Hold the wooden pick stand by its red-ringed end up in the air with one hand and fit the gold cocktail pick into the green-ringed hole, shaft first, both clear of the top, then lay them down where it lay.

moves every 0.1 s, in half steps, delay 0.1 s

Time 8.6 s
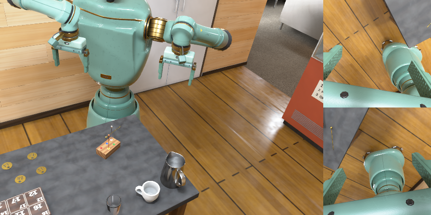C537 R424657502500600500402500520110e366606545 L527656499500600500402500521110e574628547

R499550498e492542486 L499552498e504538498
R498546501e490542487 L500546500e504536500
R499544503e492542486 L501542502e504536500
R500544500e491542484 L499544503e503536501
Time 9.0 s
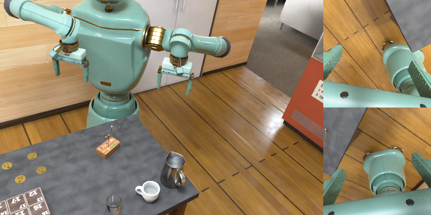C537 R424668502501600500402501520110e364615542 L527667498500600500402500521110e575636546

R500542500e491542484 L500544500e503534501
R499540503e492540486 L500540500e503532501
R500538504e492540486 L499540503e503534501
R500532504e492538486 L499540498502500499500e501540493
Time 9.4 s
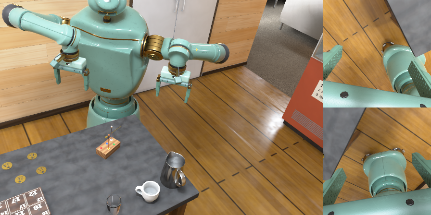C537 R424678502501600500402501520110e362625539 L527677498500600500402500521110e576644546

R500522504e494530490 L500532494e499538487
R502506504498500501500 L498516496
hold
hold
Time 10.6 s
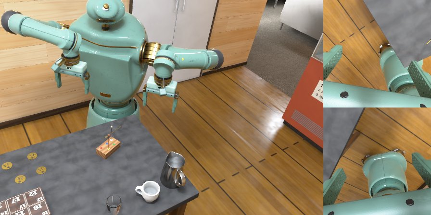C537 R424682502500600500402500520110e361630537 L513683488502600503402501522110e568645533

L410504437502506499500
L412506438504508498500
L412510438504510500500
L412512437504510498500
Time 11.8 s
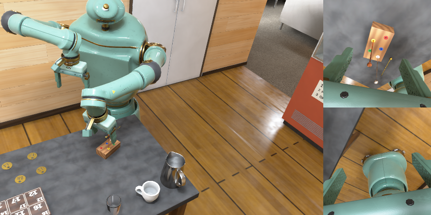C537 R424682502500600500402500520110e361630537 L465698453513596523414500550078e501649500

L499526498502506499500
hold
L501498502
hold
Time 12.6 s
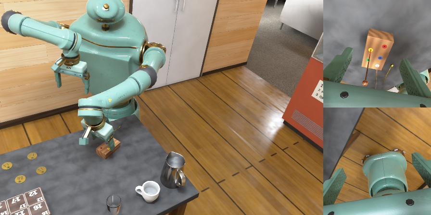C537 R424682502500600500402500520110e361631537 L464705453515596525415500553078e498654499

L500540506507500495500
L500536504506500498500
L501532502
L501522502
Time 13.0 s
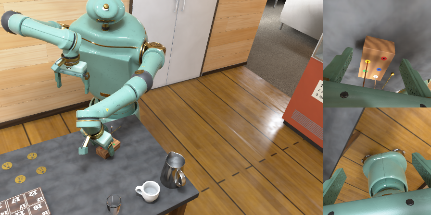C537 R424682502500600500402500520110e361631537 L464714454518594530415499553078e494660498

L501514502
L500506500
L500502500500500500460
L501500502500500500460
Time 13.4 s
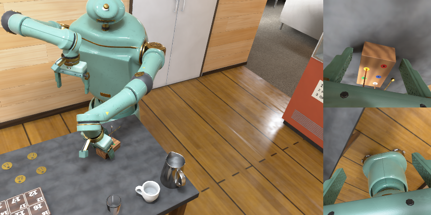C537 R424682502500600500402500520110e361630537 L464717453518594530415499553078e494662498

L501498502500500500460
L501498502500500500490
L501496502500500500490
L500482500499500498490
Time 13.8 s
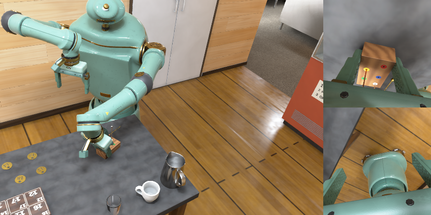C537 R424682502500600500402500520110e361631537 L464717454518594530415499553049e495662498

L502470499499496498500
L504468498496486500500
L506474498493474499500e524488501
L506476498491464499500e530492499
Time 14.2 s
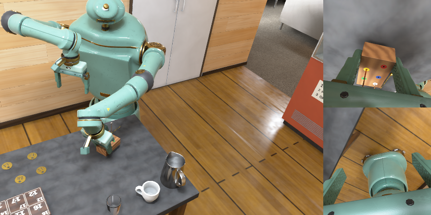C537 R424682502500600500402501520110e361631537 L465712453516594528412501547049e495660498

L505476496491458499500e530488501
L505476496491456499500e531488502
L507480495491456499500e532492500
L509480494494454500500
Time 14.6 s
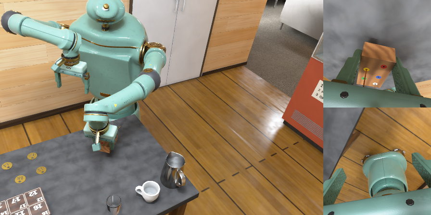C537 R424682502500600500402501520110e361631537 L466707452508596526401504516049e502657498

L507482495494454502500
L507482495494454502500e531494502
L509484494496454502500e529498503
L508484493496456502500e525496503
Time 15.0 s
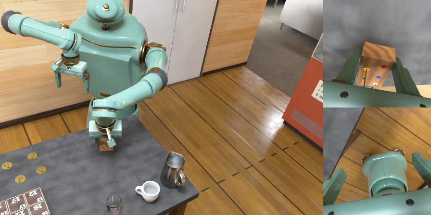C537 R424682502500600500402501520110e361631537 L468704450498597522402502481049e509655498

L507484491496456502500e525500503
L508484493499454503500
L510486492500454504500
L510486492502454504500
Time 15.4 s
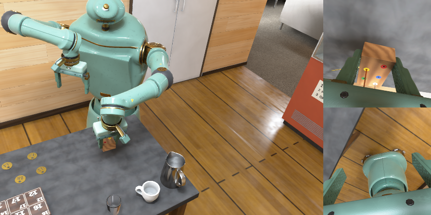C537 R424682502500600500402501520110e361631537 L469701448489598519414501448049e514655498

R504500500500500500460 L510484492502454504500e520500501
R520506492500502500460 L511484489502454504500e523504504
R544512482500504500460 L511486489502456506500
R565520474500508500460 L510486487504456505500
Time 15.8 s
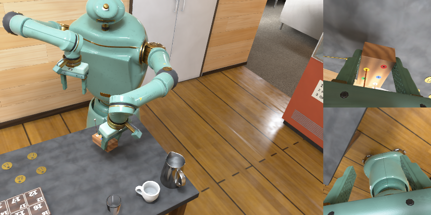C537 R427683501500600500402500521070e362631536 L471698446480597514438499422049e519654499

R580526468500512500463 L510486487504454505500
R586534463498516501500 L512486487507454506500
R593542462497518499500 L514486486507456508500
R591552463499522498500 L513484484507456508500
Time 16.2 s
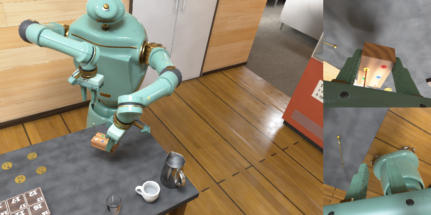C537 R444689493500600500405500531030e380635529 L474695443472595511468501405049e523653500

R585558465499526498500 L514484481507456508500
R574564470497526499500 L516484481509458507500
R561568475497522499500 L515484479509460507500
R543566483497516499500 L513486480507466508500
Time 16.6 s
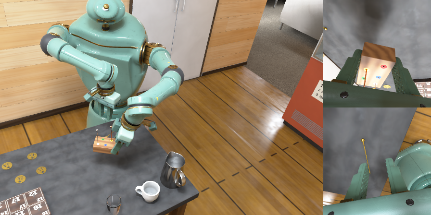C537 R461703485500600501412499548030e400645526 L477692438464593507500507400049e524652501

R526562489497510499500 L511486480507472506500
R515550494 L510488483506476504500
R506536498 L509490485506482504500
R503520501
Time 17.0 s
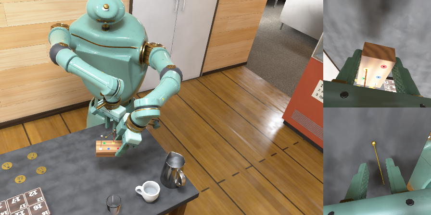C537 R466715482500600500415500553030e408654525 L480690434459591503521513403049e523652500

R501506502500500500500
hold
hold
hold
L501498502500498500500
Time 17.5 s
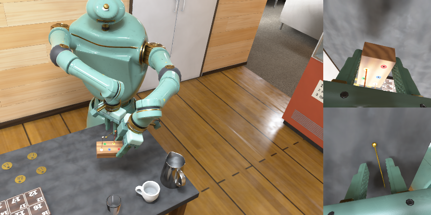C537 R467717482500600500415500553030e409656525 L480690433458591504523514404049e522652500

hold
R499496503
hold
hold
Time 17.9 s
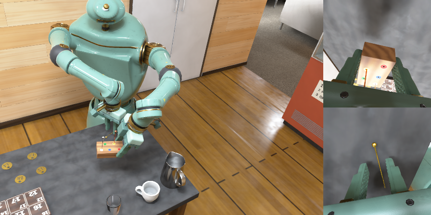C537 R466717482500600500415500553030e409656525 L480690433458591503523514404049e522652500

hold
R500502500
R498504501
R498506501
R497508499
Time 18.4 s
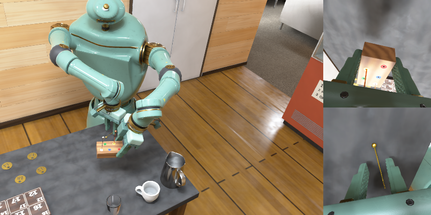C537 R466717482500600500415500553030e408656525 L480690433458591503523514404049e522652500

R497508499
R498506501
R498506501
R498508501500502500500
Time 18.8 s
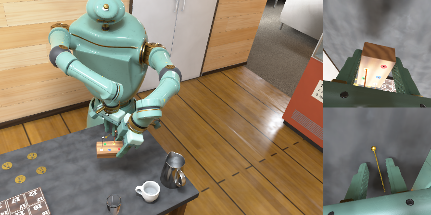C537 R466719482500600500415500553030e408657525 L480690433458591503523514404049e522652500

R501508502
R501506502
R501506502
R499508503
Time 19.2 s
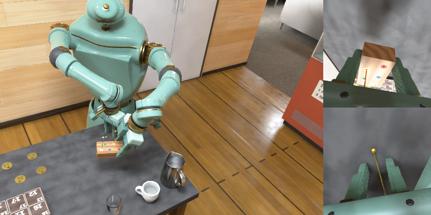C537 R466721482500600500416500554030e408658524 L480690433458591503523514404049e522652500

R499508503
R501498502
hold
hold
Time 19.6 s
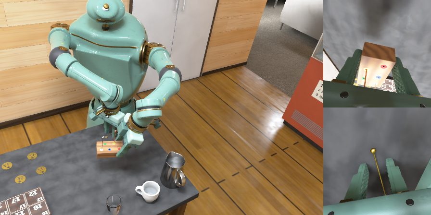C537 R466722482500600500416500554030e408659524 L480690433458591503523514404049e522652500

hold
hold
hold
R498498501
R498498501500500500470
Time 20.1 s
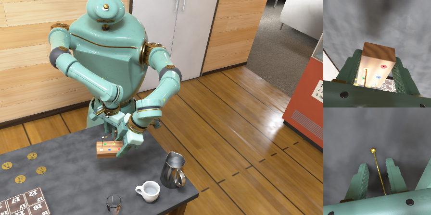C537 R466722482500600500416500554030e408659524 L480690433458591503523514404049e522652500

hold
hold
R501498502
hold
hold
